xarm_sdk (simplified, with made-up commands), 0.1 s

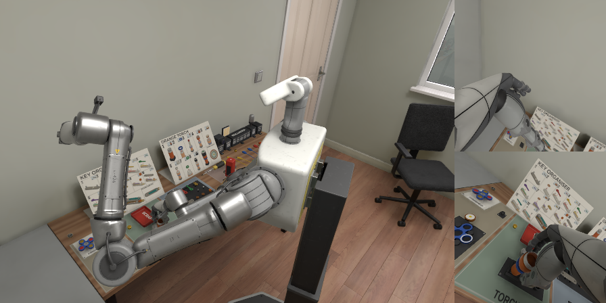R 561 63 98, -1 0 -100, 95 -31 0, 48, tips 13 18 134, 27 83 136, 7 83 135, -11 44 64. L 642 280 648, 27 -74 -62, -92 -38 5, 104, tips 9 10 133, 25 -112 135, 6 -113 135, -11 -113 131. Base. Camera -113 878 1152, 34 -77 -53, -90 -43 5
right.set_servo_cartesian([560.5, 63.1, 97.8, -179.8, 0.3, 71.8])
right.set_gripper_position(397)
right.move_thumb(13.3, 18.3, 134.3)
right.move_index(26.6, 82.9, 135.8)
right.move_middle(7.2, 83.2, 135.2)
right.move_ring(-10.7, 44.0, 63.9)
left.set_servo_cartesian([642.0, 279.6, 648.3, 175.6, -51.4, -64.2])
left.set_gripper_position(850)
left.move_thumb(8.8, 9.9, 133.1)
left.move_index(24.9, -112.5, 134.8)
left.move_middle(6.5, -112.5, 135.3)
left.move_ring(-11.4, -113.3, 131.3)
base.move(0.0, 0.0, 0.0)

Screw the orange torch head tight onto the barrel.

right.set_servo_cartesian([561.1, 62.2, 98.8, -179.7, 0.4, 74.3])
right.set_gripper_position(407)
right.move_thumb(13.7, 17.9, 134.2)
right.move_index(25.7, 83.8, 135.8)
right.move_middle(7.2, 83.7, 135.2)
right.move_ring(-10.7, 43.0, 69.9)
left.set_servo_cartesian([642.0, 279.5, 648.3, 175.5, -51.4, -64.1])
base.move(0.1, 0.1, 0.0)
